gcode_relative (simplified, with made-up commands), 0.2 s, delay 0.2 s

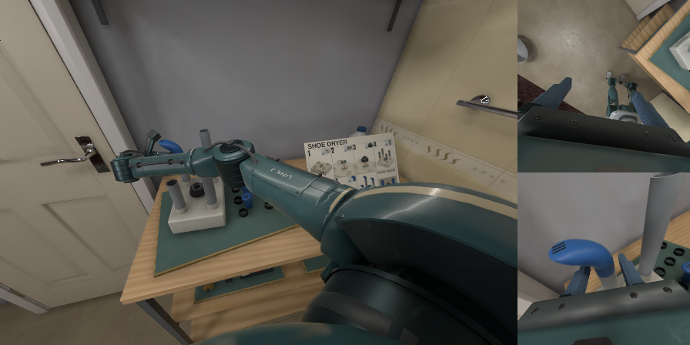R 712 -199 225, 57 -74 -35, -79 -61 0, 52. L 435 323 496, 0 0 -100, 0 -100 0, 110. Base. Head -41 36. Camera 96 -58 548, 61 -53 -58, -66 -75 0

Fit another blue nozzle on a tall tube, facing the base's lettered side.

T1 G91 G1 X-25.5 Y28.8 Z11.9 A0.0 B0.0 C2.0 S51.8
